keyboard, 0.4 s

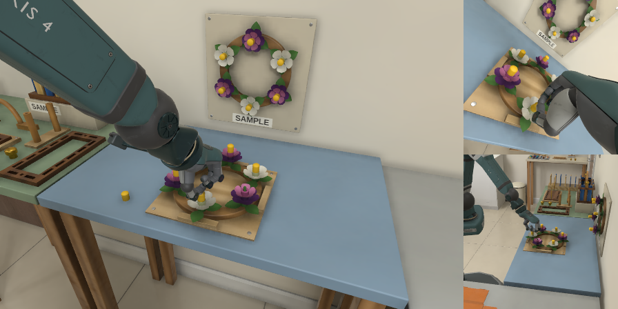R -49 353 426, 0 100 1, 56 -1 83, 0, tips 17 39 103, 20 51 105, 6 44 74. Base. Camera 407, 1 52 85, 100 -2 0

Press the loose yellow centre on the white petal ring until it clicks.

> a16 r23 w5 q2 z6 thumb -1 -10 2 index -2 13 2 middle 0 0 1
